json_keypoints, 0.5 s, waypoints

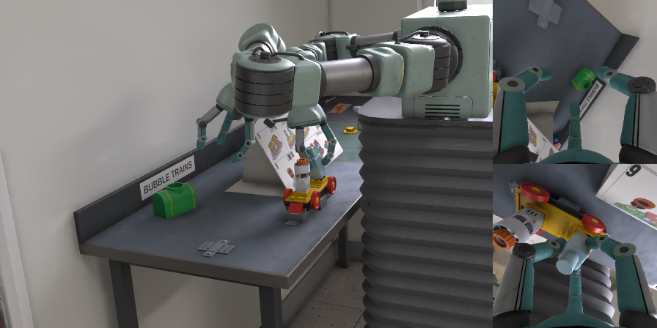R 337 58 100, -18 13 -97, -12 -99 -11, 33, tips 0 -22 145, 22 13 145, -22 14 145. L 458 300 201, 45 9 -89, 49 80 33, 71, tips 0 44 147, 37 -22 147, -37 -22 146. Base. Camera -212 1474 566, 44 -85 -29, -90 -44 -7
{"right": {"points": [358.8, 42.8, 216.6, 340.0, 84.6, 102.5, 333.8, 32.4, 96.7], "thumb": [0.0, -22.2, 145.3], "index": [21.9, 13.3, 145.5], "middle": [-21.6, 13.5, 145.4]}, "left": {"points": [403.5, 289.7, 307.1, 480.5, 336.5, 215.8, 435.5, 263.4, 185.7], "thumb": [0.0, 44.1, 146.7], "index": [37.4, -21.5, 146.6], "middle": [-37.4, -21.7, 146.3]}, "base": [0.0, 0.0, 0.000]}

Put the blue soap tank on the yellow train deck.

{"right": {"points": [353.0, 36.9, 211.7, 341.1, 79.3, 98.4, 337.4, 42.1, 91.3], "thumb": [0.0, -9.2, 140.0], "index": [-6.2, 2.2, 129.5], "middle": [7.2, 3.2, 130.3]}, "left": {"points": [403.5, 289.5, 307.2, 480.5, 336.3, 215.8, 435.6, 263.4, 185.7], "thumb": [0.0, 43.2, 146.9], "index": [37.6, -21.8, 146.7], "middle": [-37.4, -21.5, 146.3]}, "base": [0.0, -0.1, 0.000]}
